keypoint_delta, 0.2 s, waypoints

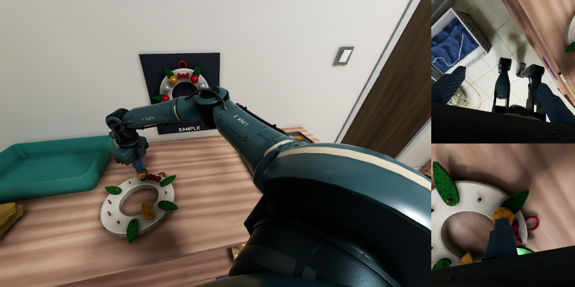R -293 426 434, -1 100 0, 30 0 96, 0. L -387 160 -33, 0 100 0, 64 0 77, 110. Base. Head -50 35. Camera 507, 0 57 82, 100 0 0

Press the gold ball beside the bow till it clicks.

R500508500498500496501500504 L500500500 B500500500
